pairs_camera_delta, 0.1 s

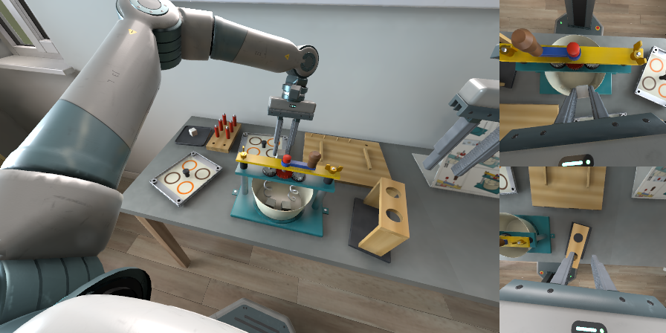R 416 -2 391, 0 69 72, 94 24 -24, 42. L 103 -47 599, -11 87 49, -99 -12 0, 29. Base. Head 20 46. Camera 564, 0 -69 -72

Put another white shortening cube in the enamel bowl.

R: rotation rx=+0.0 ry=+0.0 rz=+0.0 | L: position x=-3 y=+20 z=+12 grip=-1 | base forward=+0 left=+0 turn_left=+0.0 | head pan=-0.1 tilt=+0.0
